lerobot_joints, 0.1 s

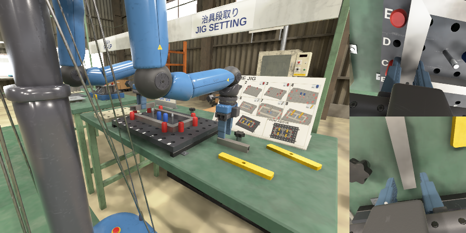R joints 11 -5 101 0 -96 78, 402 -276 50, 0 0 -100, -100 -2 0, 42. L joints -2 -14 118 0 -105 2, 342 205 96, -2 0 -100, 0 -100 0, 25. Torso joints 796. Base. Camera -187 -556 306, 69 66 -29, 69 -73 0
{"right_j1.pos": 10.7, "right_j2.pos": -4.5, "right_j3.pos": 100.9, "right_j4.pos": 0.1, "right_j5.pos": -96.5, "right_j6.pos": 78.1, "right_grip.pos": 44, "left_j1.pos": -2.2, "left_j2.pos": -13.9, "left_j3.pos": 117.9, "left_j4.pos": 0.2, "left_j5.pos": -105.1, "left_j6.pos": 2.0, "left_grip.pos": 26, "t1.pos": 795.7, "forward.pos": 0.0, "left.pos": 0.0, "turn_left.pos": 0.0}

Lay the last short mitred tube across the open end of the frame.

{"right_j1.pos": 10.7, "right_j2.pos": -4.5, "right_j3.pos": 100.9, "right_j4.pos": 0.1, "right_j5.pos": -96.5, "right_j6.pos": 78.1, "right_grip.pos": 44, "left_j1.pos": -2.2, "left_j2.pos": -14.1, "left_j3.pos": 117.2, "left_j4.pos": 0.2, "left_j5.pos": -104.0, "left_j6.pos": 2.0, "left_grip.pos": 0, "t1.pos": 795.8, "forward.pos": 0.0, "left.pos": 0.1, "turn_left.pos": 0.0}
